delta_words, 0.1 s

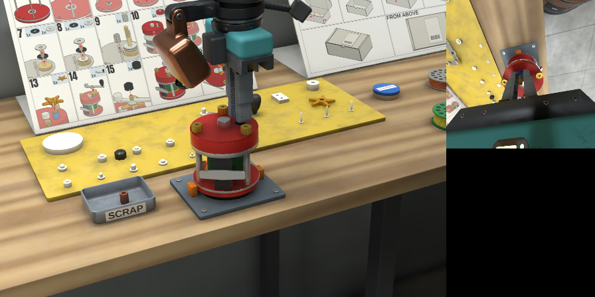R 10 394 890, 0 100 0, 42 0 -91, 13. Base. Camera 515, -1 45 89, 100 3 0

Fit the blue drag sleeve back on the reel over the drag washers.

R down 3 tipaway 0 close 4 B500500500
